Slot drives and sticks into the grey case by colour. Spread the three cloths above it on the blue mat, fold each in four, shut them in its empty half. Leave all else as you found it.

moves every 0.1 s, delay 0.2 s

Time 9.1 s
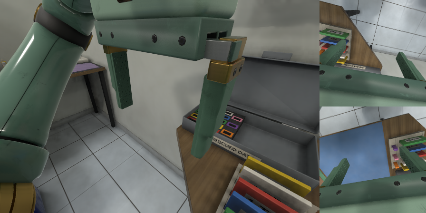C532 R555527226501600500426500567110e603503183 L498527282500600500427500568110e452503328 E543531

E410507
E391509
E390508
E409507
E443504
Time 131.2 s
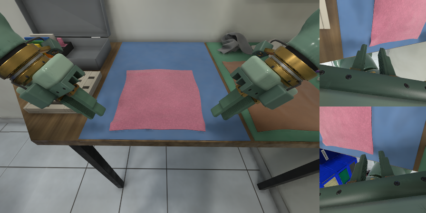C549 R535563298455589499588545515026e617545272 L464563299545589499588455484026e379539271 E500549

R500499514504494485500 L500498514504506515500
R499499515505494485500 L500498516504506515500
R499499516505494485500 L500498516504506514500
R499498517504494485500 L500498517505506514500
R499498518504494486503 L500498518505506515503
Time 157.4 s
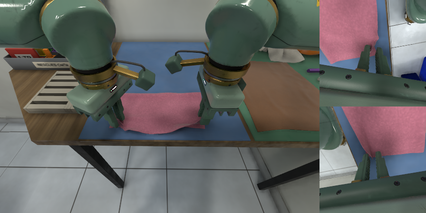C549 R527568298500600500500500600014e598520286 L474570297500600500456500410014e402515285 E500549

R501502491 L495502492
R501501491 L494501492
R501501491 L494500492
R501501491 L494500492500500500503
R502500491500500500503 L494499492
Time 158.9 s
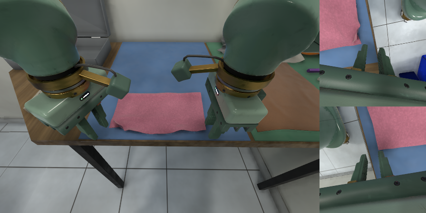C549 R529565289500600500500500600026e601518283 L465566289500600500456500410026e394513279 E500549

R504490501 L497491500
R505490501500500500503 L498491501500500500503
R505490501 L498491502
R504491502 L499492502
R503493501 L499493501
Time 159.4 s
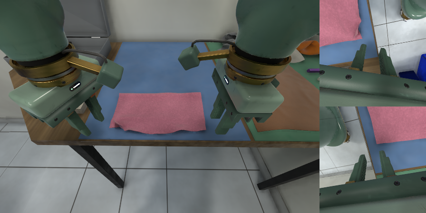C549 R532560289500600499500501600029e603515281 L464561290500600500456500410029e393511277 E500549

R503495501 L499495501
L500497500
hold
R500499499
hold
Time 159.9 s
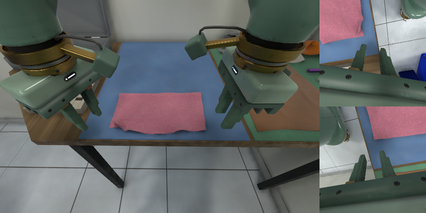C549 R533557290500600499500501600029e603514280 L463559290500600500456500410029e393510277 E500549

L500499500500500500497
L503500502500501500500
L508501505500501500494
L511503508501501500500
L513504510501501500494
L513505509500501500500
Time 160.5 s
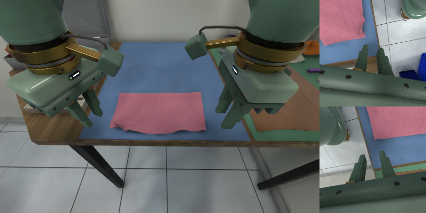C549 R533557290500600499500501600029e603514280 L466559292500600500455500411020e396510279 E500549

L512507509500502500495
L511508509
L509508508
L508510507500501500500
L507512507
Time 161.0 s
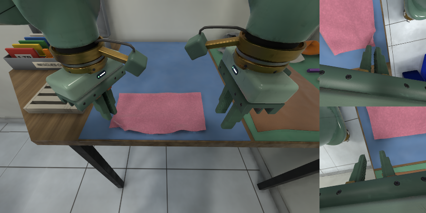C549 R533557290500600499500501600029e603514280 L472563297500600500453500412007e402511284 E500549

L506514507
L505515505
L500513499
L496510493
L493507490
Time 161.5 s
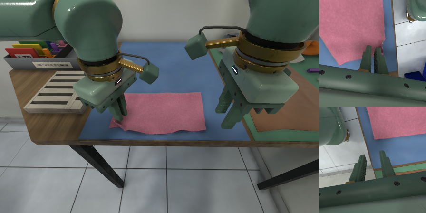C549 R533557290500600499500501600029e603514280 L476571301500600500452500412007e405515287 E500549

L492504489
L493502491
L496501494500500500497
L498500496
L499500498500500500505
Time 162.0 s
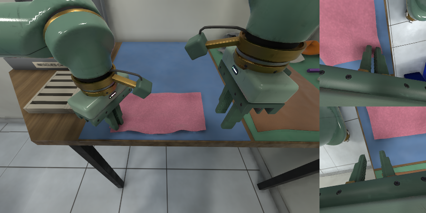C549 R533557290500600499500501600029e604514280 L472574296500600500452500412007e401517285 E500549

hold
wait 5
L500500499
L499502498
L499503498
L500499499
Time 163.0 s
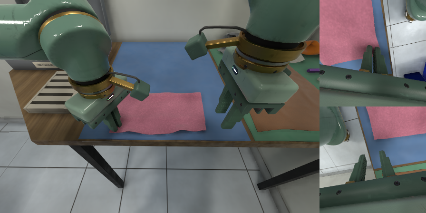C549 R533557290500600499500501600029e603514280 L472574296500600500452500412005e400517285 E500549

hold
L500500500
hold
hold
hold
R499500500500498500500 L500491500500497500504
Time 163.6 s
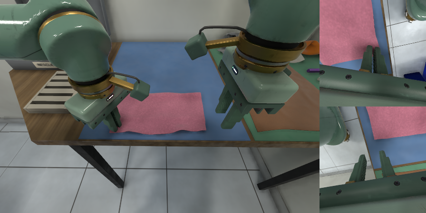C549 R533557290500600499500501600029e603514280 L472574296500600500452500412005e400517285 E500549

R498501501500495500503 L501482500500493501507
R498501502501491500500 L503481502500489501500
R498501502501489500500 L505485504499486500504
R498502502501488500500 L506489507499484500500
R498502501501487500500 L507490509499483501504
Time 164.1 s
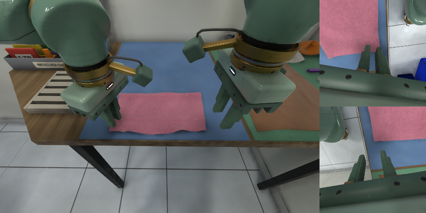C549 R532558291500600500488500599032e603514281 L473567297499600499466499406016e402514285 E500549

R498501501501487500500 L509491511499483501500
R497501501501487499504 L511493512500482500503
R497502501501487499500 L512494514500483500500
R498501501501487500500 L513494515500483500504
R499501501501487500500 L514495515500483500500
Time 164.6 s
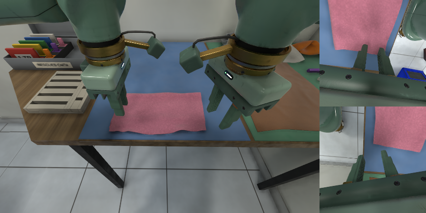C549 R531559292501600502463499593036e601513281 L478563304499600497499497400023e409512288 E500549

R498501501501487500504 L514496515499483500503
R498501501501487500500 L515497515499483501500
R498502501501487500500 L516497514500483501504
R498502501501487500500 L516497512500483500500
R497501501502487500503 L515498511500483500500
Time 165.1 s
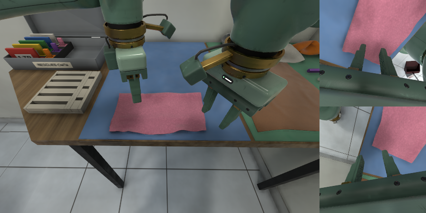C549 R530560293500600504441497581040e601512282 L486561312499600495532496405034e419511291 E500549

R497501501502487500500 L515499510500483501500
R498502501501487500500 L516500508500483501505
R498502501501487499500 L517500507500483501500
R497502502502487499500 L518501507499483502500
R497502502502487500500 L518501506499483502500
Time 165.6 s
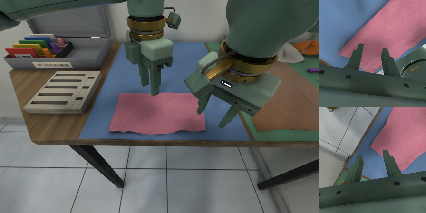C549 R528561294500600506423496563043e600512282 L495561318499600494561496421039e429512293 E500549

R498503501502488500504 L519502506500483502505
R497503501502488500500 L520503506500483502500
R497503501501487500500 L521503506500483502500
R497503501501487500500 L521503505500483502500
R497503502502487500500 L521504504499483502504
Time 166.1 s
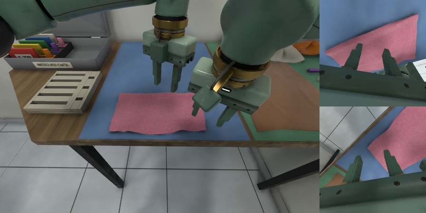C549 R527563295499600509410495542047e599512282 L506563321497600491584498446044e443513294 E500549

R497503502502487499500 L521504503499483502500
R497504501502488499503 L521505502500483502500
R497504501502488500500 L520506501500483502500
R497504501501487500500 L520507500500483502500
R498504501501488499500 L519508500501485501500
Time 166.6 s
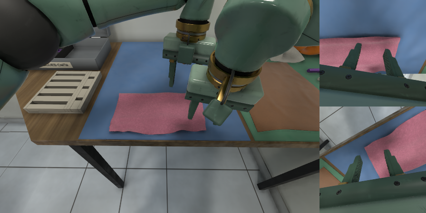C549 R525566296497599512402495519050e599513283 L518566323496599488597501476048e458516293 E500549

R498504500501490499500 L517510500501487501503
R498503500500492499500 L513509500501489501500
R498503500500494499500 L509506499501492501500
L505502499
L502500499500499500500
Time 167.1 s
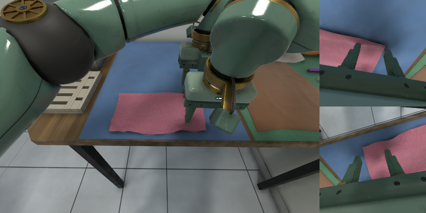C549 R524568297497599512400496501050e598513284 L526570323496599488600504499051e467520291 E500549

L500500499
hold
hold
R500502500 L500502499
R500505500 L500505499
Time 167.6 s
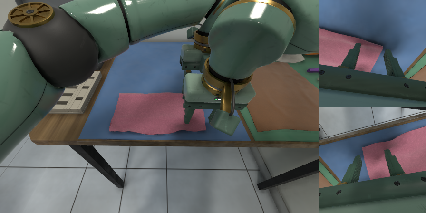C549 R524568297497599512400497501050e598513284 L526571323496599488600504500051e468521291 E500549

R500507500 L500507499
R500506500 L499506498
R500505500 L499505498
R500504500 L500504499
R500503500 L500504499
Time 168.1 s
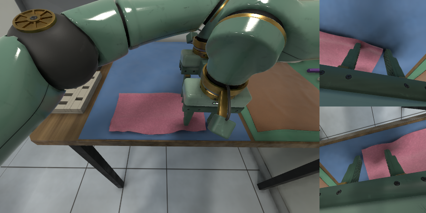C549 R524572297497599512400496501050e598515284 L526574323496599488600504500051e466523292 E500549

R500503500
R500503500
R500502500
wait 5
R499502500500500500495 L499502500500500501494
R498502500 L498502500
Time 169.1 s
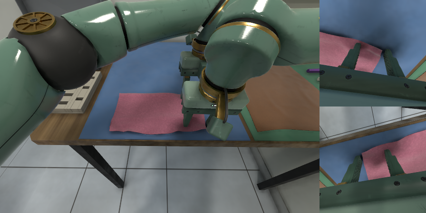C549 R524573298497599512400496501050e598516285 L526575323497599488600503500051e466523292 E500549

R497502500500500500492 L497502500500500501494
R496502500 L496502500
R497502500500500500497 L495502499499500500493
R497502500 L495502499
R497501500500500499495 L496502500500500501496
